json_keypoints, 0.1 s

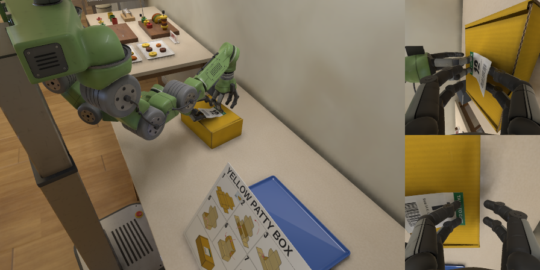R 610 -24 907, -1 0 -100, 100 0 -1, 42, tips 19 -29 147, 18 29 147, -18 29 146, -18 -30 147. L 502 -23 940, 85 -1 -53, -53 0 -85, 43, tips 18 34 146, 18 -26 147, -18 -25 147, -18 32 146. Base. Camera -75 -823 1618, 44 63 -65, 82 -57 0
{"right": {"points": [611.4, -24.4, 1027.0, 579.6, -24.3, 907.3, 641.3, -24.5, 906.8], "thumb": [18.8, -28.9, 147.0], "index": [18.4, 28.9, 146.7], "middle": [-18.4, 28.7, 146.4], "ring": [-18.4, -30.2, 146.5]}, "left": {"points": [399.6, -22.1, 1003.3, 485.0, -23.1, 913.2, 518.3, -23.2, 967.0], "thumb": [18.0, 33.6, 145.8], "index": [18.4, -25.6, 146.7], "middle": [-18.4, -25.0, 146.9], "ring": [-18.4, 31.6, 146.2]}, "base": [0.0, 0.0, 0.000]}

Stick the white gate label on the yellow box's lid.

{"right": {"points": [610.6, -25.1, 1017.3, 578.9, -24.3, 897.4, 642.1, -24.5, 897.3], "thumb": [19.2, -29.5, 147.1], "index": [18.4, 29.2, 146.7], "middle": [-18.4, 29.0, 146.4], "ring": [-18.4, -25.6, 147.5]}, "left": {"points": [393.3, -22.1, 1003.9, 475.2, -23.2, 908.4, 515.2, -23.2, 972.7], "thumb": [19.0, 42.7, 144.9], "index": [18.4, -26.6, 146.2], "middle": [-18.4, -26.5, 146.0], "ring": [-18.4, 40.6, 144.6]}, "base": [0.1, 0.1, 0.000]}
